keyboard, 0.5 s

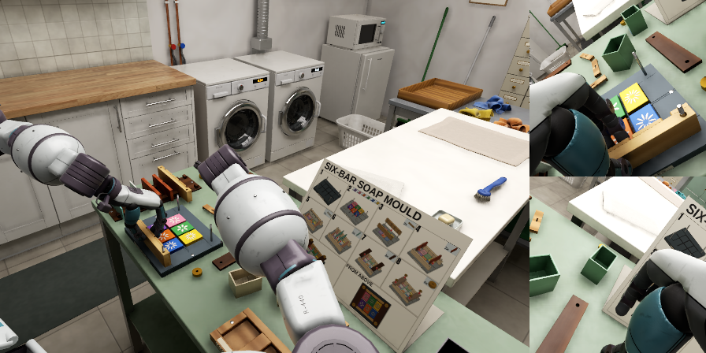R 3 594 733, 0 100 0, 75 0 66, 26, tips 21 26 153, 22 90 155, 8 54 93. L -300 665 772, 1 100 0, -76 1 -65, 18, tips 21 -37 153, 33 -76 155, 9 -75 155. Base. Camera 728, 2 52 86, 100 -4 0

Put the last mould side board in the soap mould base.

L> r30 w36 z10 thumb 0 4 0 index 0 -4 0 middle 0 -6 0
